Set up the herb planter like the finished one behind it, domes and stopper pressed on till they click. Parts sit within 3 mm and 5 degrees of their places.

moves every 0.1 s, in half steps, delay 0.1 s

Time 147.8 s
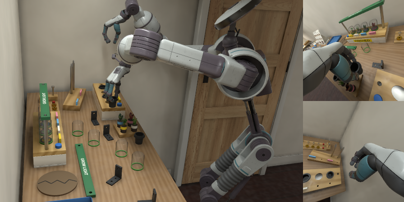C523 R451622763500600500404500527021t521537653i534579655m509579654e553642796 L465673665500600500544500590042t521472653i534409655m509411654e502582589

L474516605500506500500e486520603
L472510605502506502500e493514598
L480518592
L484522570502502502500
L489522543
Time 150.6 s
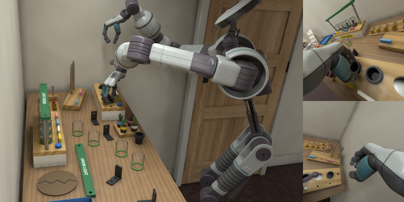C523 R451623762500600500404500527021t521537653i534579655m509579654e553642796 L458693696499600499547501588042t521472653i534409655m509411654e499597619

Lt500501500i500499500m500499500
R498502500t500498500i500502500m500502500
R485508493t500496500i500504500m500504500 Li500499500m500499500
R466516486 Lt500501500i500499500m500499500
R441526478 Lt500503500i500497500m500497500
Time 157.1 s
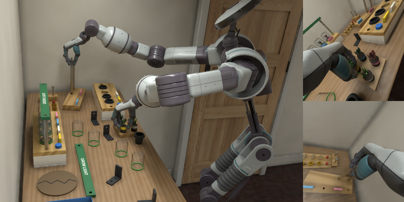C523 R394653739500600499402500521005t521543653i534568654m509570654e524639758 L484703635500600500596500473026t521466653i534419654m509419654e532604522

R533424520e509470532 Li499500500m500499500
R563444537
R585478551500500498500
R593500559
R597508559 Li501500500
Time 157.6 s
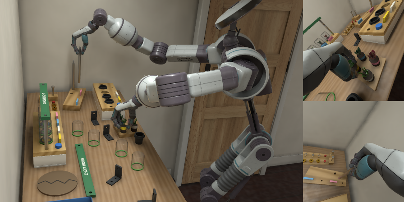C523 R410641748499600500402499522005t521543653i534568654m509570654e533640772 L484703635500600500596500473027t522466653i533418655m509419654e532604522

R598506555
R598498555 Lt500499500m500501500
R594496553e567520570
R577500546
R557510534 Li500501500
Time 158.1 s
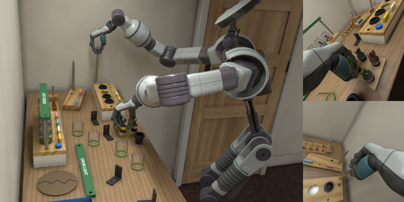C523 R434641762499600500402499522005t521543653i534568654m509570654e550648791 L484703635500600500596500473027t522466653i534418655m509419654e532604522

R531518518
R511520506
R500512500500500498500
L500500500
Rt500508498i499496499
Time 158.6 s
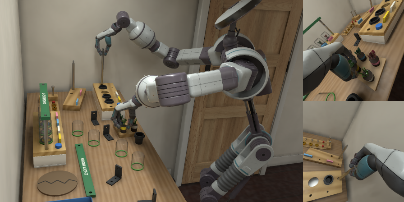C523 R438644764500600500402500522005t521543653i534568654m509570654e554651794 L484703635500600500596500473027t522466653i534418655m509419654e532604522

hold
hold
R500500500
hold
hold
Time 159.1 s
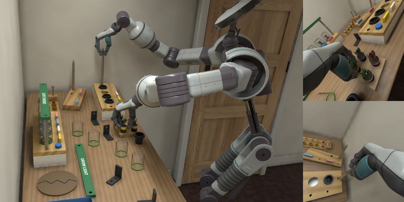C523 R438644765500600500402500522005t521543653i534568655m509570654e554651794 L484703635500600500596500473027t522466653i534418655m509419654e532604522

R500506502498500502500
R500512502496500501500
R500516502496500501500
R498516500
R498518500
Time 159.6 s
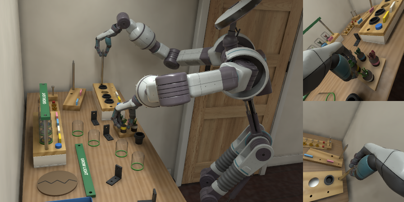C523 R438647765499600498402500522005t521543653i534568655m509570654e555653794 L484703635500600500596500473027t522466653i534418655m509419654e532604522

R500520498
R500528500
R500538500
R500544500
R500546500
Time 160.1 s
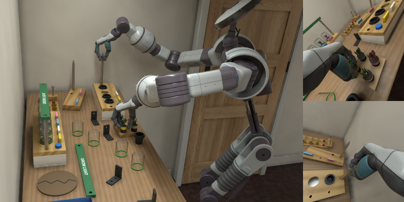C523 R438655765500600498402500522005t521543653i534568655m509570654e558657794 L484703635500600500596500473027t522466653i534418655m509419654e532604522

R500542500
R500540500
R500530500
R500522500
R500508500
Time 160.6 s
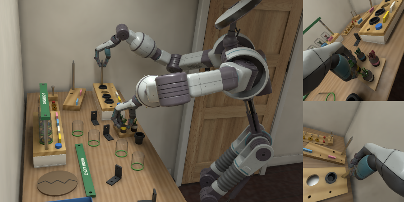C523 R438665765500600498402500522005t521543653i534568655m509570654e561661794 L484703635500600500596500473027t522466653i534418655m509419654e532604522

hold
hold
hold
Rt500504498i499498499m500498499 L500482500
Rt500499500i500499500m500499500 L500460500
R500500500i500501500m500501500 L500440500e514470488
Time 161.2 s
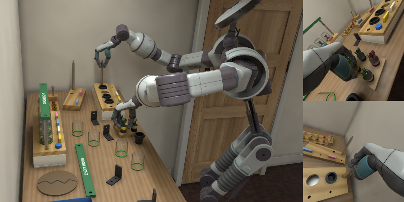C523 R438665765499600498402500522005t521543653i534568655m509570654e561661794 L484702635500600500596500473027t522466653i534418655m509419654e532604522

Ri500501500 L500428502e514460490
Rt500499500i500502500m500502500 L494410509e511450496
Rm500502500 L490402521e500448510
Rt500495500i500506500m500506500e501496504 L478408547e477444537
R500500502t500499500i500503500m500502500 L467428573500498500500e453450563
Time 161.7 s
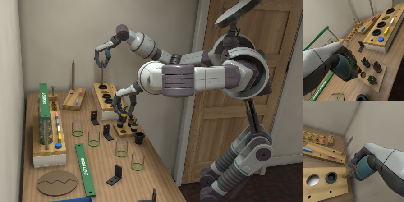C523 R438665764500600498402500522011t521540653i534570655m509573654e561662794 L483678638500600501596500473027t522466653i534418655m509419654e533591523

R497478504t500497500i500507500m500504500 L458444592e439454585
R500472502t500495500i500508500m500505500 L457466598e435466594
R500450500t500496500 L456478602500498500500e436474599
R500440498t501499500i500503500 L456490602e438484603
R500440490 L456504602500498502500e442502604
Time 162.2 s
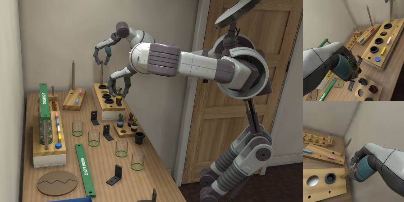C523 R438657765499600498402500522025t521535653i534581655m509580654e558656794 L472667663501600500597500475027t522466653i534418655m509419654e517582548

R497456479500496500500t500502500i500499500 L456518602e446512604
R489494456500492500500m500499500 L454526602502498502500e452516601
R487554433500488498500t500501500i500499500 L459540594e459522598
R481574422502488500500 L464532579502498502500
R476578425502486500500 L471526560
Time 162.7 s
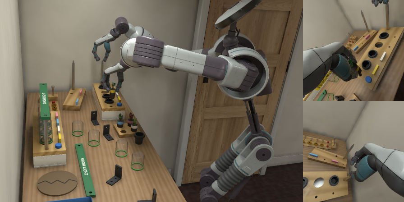C523 R436656754500600498401500515023t521536653i534580655m509580654e554658789 L461673689501600500597499476027t522466653i534418655m509419654e505585574

R467582433500486500500 L484522536
R452578449500484500500 L491512519
R434574470502484500500 L495506507
R423572489502486500500
R416570502502486502500
